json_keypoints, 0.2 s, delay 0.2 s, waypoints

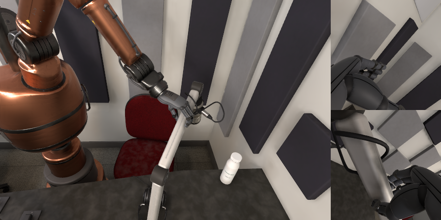R 237 -680 1347, 9 -23 -97, 23 -94 25, 27, tips 14 27 103, 18 66 105, 4 67 105, -11 68 102. L 402 115 1660, 22 -97 -8, -97 -23 11, 81, tips 13 10 103, 18 -89 104, 3 -89 105, -11 -90 102. Camera -152 -923 1745, 61 49 -62, 66 -75 6
{"right": {"points": [226.4, -651.4, 1463.2, 231.4, -657.5, 1341.2, 242.2, -701.6, 1352.9], "thumb": [14.0, 26.6, 103.0], "index": [18.3, 65.5, 105.1], "middle": [4.0, 66.6, 105.4], "ring": [-10.7, 68.4, 102.1]}, "left": {"points": [375.0, 231.7, 1668.7, 353.1, 103.5, 1665.0, 450.4, 126.7, 1654.3], "thumb": [12.6, 10.3, 103.3], "index": [17.8, -89.0, 104.3], "middle": [3.3, -89.5, 105.3], "ring": [-10.6, -90.1, 102.1]}}

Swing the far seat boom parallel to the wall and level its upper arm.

{"right": {"points": [216.5, -576.1, 1419.9, 206.0, -598.8, 1301.4, 221.9, -625.7, 1309.5], "thumb": [15.7, 51.1, 91.9], "index": [16.8, 44.1, 99.9], "middle": [3.4, 52.7, 102.2], "ring": [-10.5, 61.8, 101.3]}, "left": {"points": [374.3, 232.5, 1669.2, 352.3, 104.3, 1665.4, 449.7, 127.4, 1654.8]}}
